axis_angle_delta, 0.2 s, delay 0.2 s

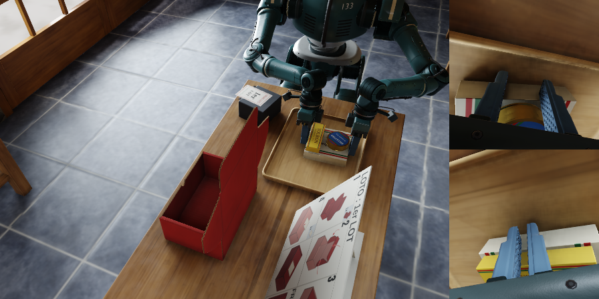R 581 29 30, 25 3 -97, -96 9 -25, 9. L 576 185 29, 24 -5 -97, 97 0 24, 38. Base. Camera 1523 118 925, -65 -26 -71, -34 94 -4

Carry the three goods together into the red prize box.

right position: -0.6 1.4 3.7; rotation: 0.90 -0.23 0.37 2.7; gripper: 1.0
left position: -0.3 -1.5 3.4; rotation: -0.84 -0.08 -0.54 2.2
base: 0.0 0.0 0.0
